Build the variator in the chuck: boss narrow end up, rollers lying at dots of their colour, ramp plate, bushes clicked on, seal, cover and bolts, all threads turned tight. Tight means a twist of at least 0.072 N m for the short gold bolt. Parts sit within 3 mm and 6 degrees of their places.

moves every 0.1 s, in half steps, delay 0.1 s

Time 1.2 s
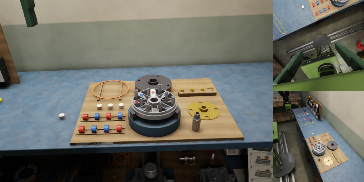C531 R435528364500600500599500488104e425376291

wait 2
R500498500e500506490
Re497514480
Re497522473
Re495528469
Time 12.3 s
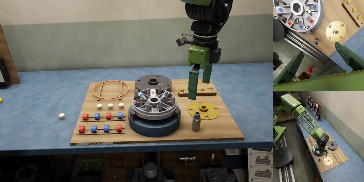C531 R544596409500600500556500583104e472464351

R500540500e500542500
R500542500e500542500
R500536500e498540499
R500524500e495532497
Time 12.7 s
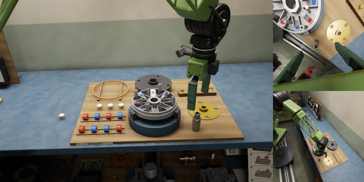C531 R544605409500600500556500583104e472473351

hold
hold
hold
hold
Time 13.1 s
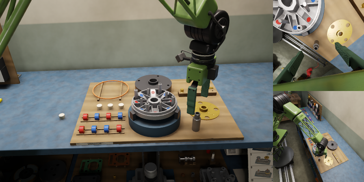C531 R544608409500600500556500583104e471477350

hold
R498510489500500500463
R498518479500500500460
R498524482500500500460
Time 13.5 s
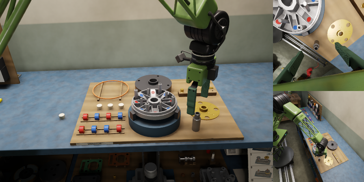C531 R543610408500600500556500583097e472477349

R499524492500500500460
R500518497499500502460
R501506498500500500473
hold
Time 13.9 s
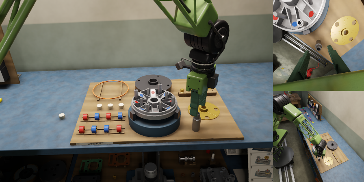C531 R543614406500600500556500583048e473478350

R500498500500500500500
hold
hold
R500510500
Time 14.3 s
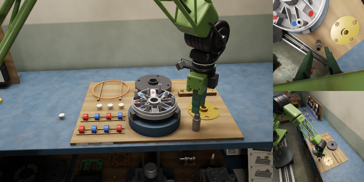C531 R543613406500600500556500583036e473478350

R500520500500500500494
R499532502
R497536500500500500492
R499532502
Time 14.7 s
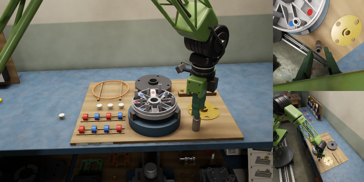C531 R543617406500600500556500583030e474480351

R500522500
R500510500
R500504500
R500502500500500500472
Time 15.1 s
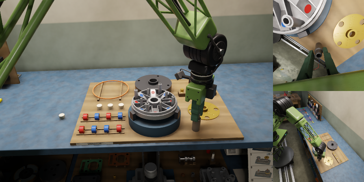C531 R543622406500600500556500583028e476482353

hold
hold
hold
hold
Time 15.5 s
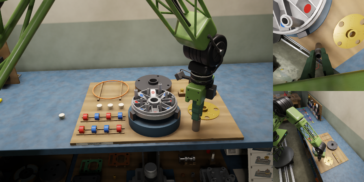C531 R543623406500600500556500583017e476482353

hold
R500484500
R500466500
R494436501
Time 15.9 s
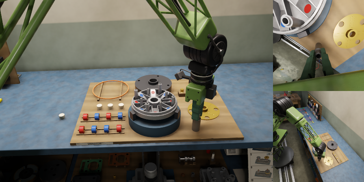C531 R543622406500600500556500583017e476481352

R488414506
R473400513
R460402518
R443412525
